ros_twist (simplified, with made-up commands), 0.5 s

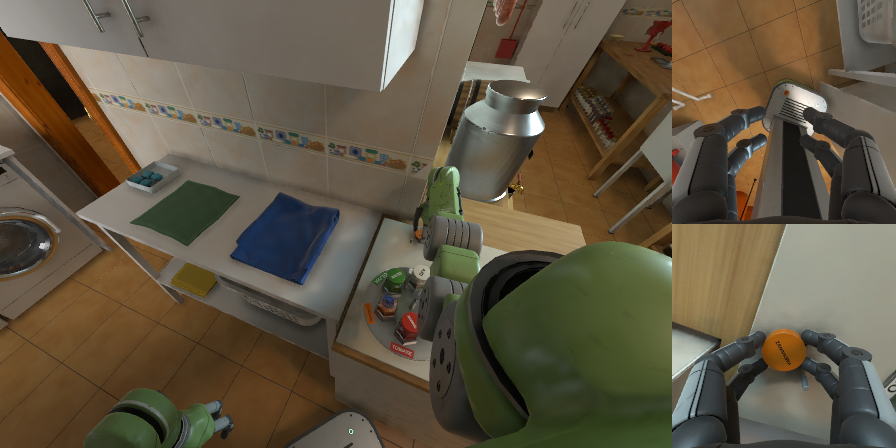R 506 -603 28, 0 -1 -100, -91 41 0, 38, tips 18 -27 147, 18 27 147, -18 28 147, -18 -28 148. L 244 187 76, 0 0 -100, 36 -93 0, 40, tips 18 28 147, 18 -28 146, -18 -28 146, -18 28 147. Base. Camera 103 -37 751, 61 -30 -74, -45 -89 0

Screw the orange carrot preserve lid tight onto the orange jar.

right_twist: {linear: {x: 0.000, y: 0.003, z: 0.030}, angular: {x: 0.00, y: -0.01, z: 0.02}}
right_gripper: {position: 0.017}
right_thumb: {thumb_x: 0.000, thumb_y: 0.045, thumb_z: -0.016}
right_index: {index_x: 0.000, index_y: -0.064, index_z: -0.026}
right_middle: {middle_x: 0.000, middle_y: -0.062, middle_z: -0.024}
right_ring: {ring_x: 0.000, ring_y: 0.056, ring_z: -0.026}
left_twist: {linear: {x: 0.000, y: 0.000, z: 0.000}, angular: {x: 0.00, y: 0.00, z: 0.00}}
left_gripper: {position: 0.040}
left_thumb: {thumb_x: 0.000, thumb_y: 0.000, thumb_z: 0.000}
left_index: {index_x: 0.000, index_y: 0.000, index_z: 0.000}
left_middle: {middle_x: 0.000, middle_y: 0.000, middle_z: 0.000}
left_ring: {ring_x: 0.000, ring_y: 0.000, ring_z: 0.000}
cmd_vel: {linear: {x: 0.000, y: 0.000}, angular: {z: 0.000}}
